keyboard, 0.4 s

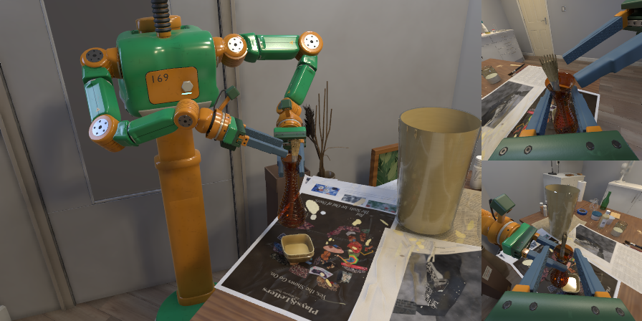R 66 399 882, 89 45 9, 10 0 -100, 50. L 92 460 875, -8 35 -94, -100 0 8, 37. Camera 673, -3 44 90, 100 6 0

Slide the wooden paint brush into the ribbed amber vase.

R> a70 r29 w6 e9 j3 z9 L> d32 w4 q1 x15
